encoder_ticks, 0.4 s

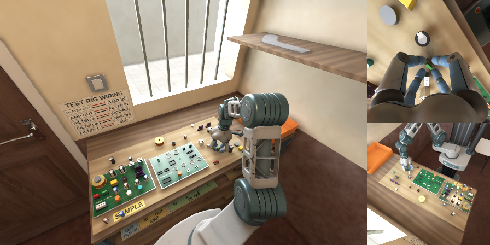R joints 82 -57 24 110 0 46 -116, 422 -316 36, 0 0 -100, -3 100 0, 29, tips 0 -24 157, 24 0 158, 0 24 157, -24 0 158. Torso joints 576. Base. Camera 15 124 716, 67 -35 -65, -46 -89 0
2976,1395,2323,3300,2048,2570,729,29,0,-24,157,24,0,158,0,24,157,-24,0,158,576,0,0,2048

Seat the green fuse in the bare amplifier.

2976,1395,2323,3300,2048,2570,729,20,0,-18,157,17,0,158,0,19,157,-17,0,158,576,0,0,2048
